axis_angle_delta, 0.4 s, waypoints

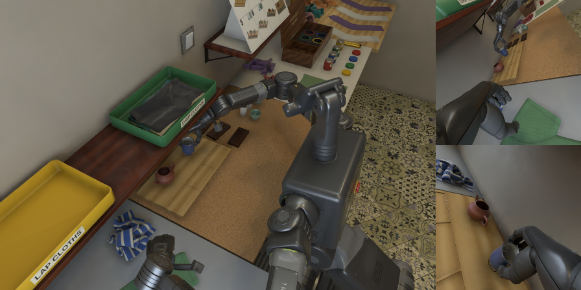R 592 -72 76, 13 11 -99, 77 61 17, 45, tips 15 18 124, 21 78 125, 4 79 125, -12 73 122, -28 75 110. L 349 393 124, 6 -8 -99, -56 82 -10, 46, tips 15 -16 124, 21 -77 125, 4 -78 125, -13 -78 122, -28 -80 109. Base. Camera 13 690 1047, 35 -60 -72, -87 -49 0

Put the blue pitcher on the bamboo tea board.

right position: 0.0 0.1 -0.5; rotation: 0.14 -0.89 -0.44 0.2; gripper: 3.0; thumb: 0.1 1.1 -0.2; index: -0.1 -0.8 -0.1; middle: 0.0 -0.3 -0.1; ring: 0.0 0.0 0.0; little: 0.0 0.0 0.0
left position: 0.0 0.0 0.0; rotation: 0.43 -0.90 0.04 0.1; gripper: 4.6; thumb: 0.0 0.0 0.0; index: 0.0 0.0 0.0; middle: 0.0 0.0 0.0; ring: 0.0 0.0 0.0; little: 0.0 0.0 0.0
base: 0.0 0.0 0.0
